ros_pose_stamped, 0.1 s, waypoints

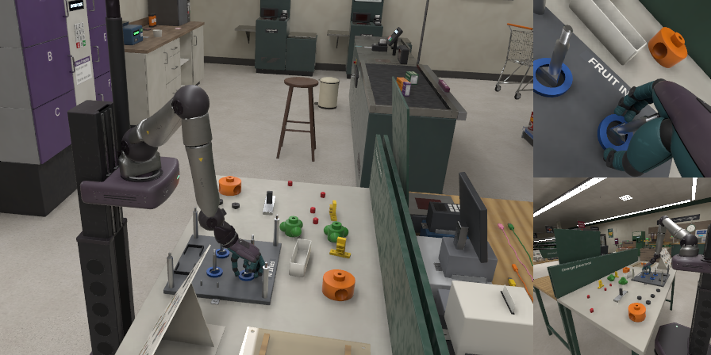R 445 -148 31, -1 2 -100, 98 18 -1, 44, tips 15 16 124, 24 75 126, 6 75 125, -10 43 56, -22 42 51. Base. Camera 647 -1486 964, -10 91 -40, 99 13 4
pose: {position: {x: 0.4454, y: -0.1479, z: 0.0309}, orientation: {x: -0.642, y: -0.767, z: -0.002, w: 0.010}}
gripper: {position: 0.0437}
thumb: {thumb_x: 0.0152, thumb_y: 0.0164, thumb_z: 0.1243}
index: {index_x: 0.0243, index_y: 0.0755, index_z: 0.1256}
middle: {middle_x: 0.0062, middle_y: 0.0746, middle_z: 0.1249}
ring: {ring_x: -0.0098, ring_y: 0.0432, ring_z: 0.0556}
little: {little_x: -0.0219, little_y: 0.0415, little_z: 0.0506}
base: {forward: 0.0000, left: 0.0000, turn_left: 0.000}

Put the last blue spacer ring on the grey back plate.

pose: {position: {x: 0.4450, y: -0.1478, z: 0.0319}, orientation: {x: -0.642, y: -0.767, z: -0.001, w: 0.010}}
gripper: {position: 0.0485}
thumb: {thumb_x: 0.0151, thumb_y: 0.0128, thumb_z: 0.1244}
index: {index_x: 0.0241, index_y: 0.0787, index_z: 0.1257}
middle: {middle_x: 0.0062, middle_y: 0.0778, middle_z: 0.1251}
ring: {ring_x: -0.0099, ring_y: 0.0434, ring_z: 0.0554}
little: {little_x: -0.0216, little_y: 0.0415, little_z: 0.0506}
